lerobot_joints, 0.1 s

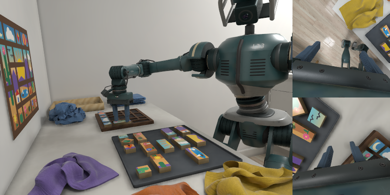R joints 68 74 -68 99 -96 91 6, 430 -415 71, 0 0 -100, 31 -95 0, 47. L joints 135 58 -110 106 -63 102 -133, 394 282 295, 0 0 -100, 0 -100 0, 110. Torso joints 332. Base. Camera 1042 314 338, -72 -67 -18, -67 74 -6
{"right_j1.pos": 67.9, "right_j2.pos": 73.9, "right_j3.pos": -68.4, "right_j4.pos": 99.5, "right_j5.pos": -95.6, "right_j6.pos": 91.3, "right_j7.pos": 6.3, "right_grip.pos": 43, "left_j1.pos": 135.2, "left_j2.pos": 58.1, "left_j3.pos": -109.7, "left_j4.pos": 106.0, "left_j5.pos": -62.5, "left_j6.pos": 102.4, "left_j7.pos": -133.2, "left_grip.pos": 100, "t1.pos": 332.0, "forward.pos": 0.0, "left.pos": 0.0, "turn_left.pos": 0.0}

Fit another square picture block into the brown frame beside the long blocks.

{"right_j1.pos": 68.9, "right_j2.pos": 69.3, "right_j3.pos": -68.5, "right_j4.pos": 97.6, "right_j5.pos": -96.8, "right_j6.pos": 92.6, "right_j7.pos": -0.9, "right_grip.pos": 43, "left_j1.pos": 135.2, "left_j2.pos": 58.2, "left_j3.pos": -109.7, "left_j4.pos": 106.0, "left_j5.pos": -62.5, "left_j6.pos": 102.4, "left_j7.pos": -133.2, "left_grip.pos": 100, "t1.pos": 332.0, "forward.pos": -0.2, "left.pos": 0.0, "turn_left.pos": 0.0}
